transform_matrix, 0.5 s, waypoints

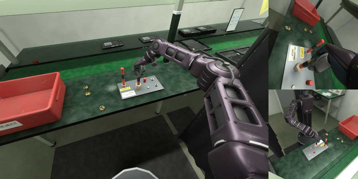R 611 -121 880, 0 -1 -100, 43 90 -1, 6, tips 13 26 104, 14 51 105, 6 36 59, -8 34 53, -17 33 48. Camera 123 -22 1276, 68 -10 -72, -15 -99 -1
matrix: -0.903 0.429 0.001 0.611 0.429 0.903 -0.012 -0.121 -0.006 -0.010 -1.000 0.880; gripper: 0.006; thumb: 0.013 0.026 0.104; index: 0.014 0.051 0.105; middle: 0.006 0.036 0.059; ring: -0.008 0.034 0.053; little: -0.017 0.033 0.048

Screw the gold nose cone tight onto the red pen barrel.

matrix: -0.137 0.991 -0.003 0.610 0.991 0.137 -0.006 -0.120 -0.005 -0.004 -1.000 0.881; gripper: 0.000; thumb: 0.014 0.037 0.101; index: 0.015 0.042 0.101; middle: 0.006 0.037 0.054; ring: -0.008 0.034 0.049; little: -0.017 0.033 0.044
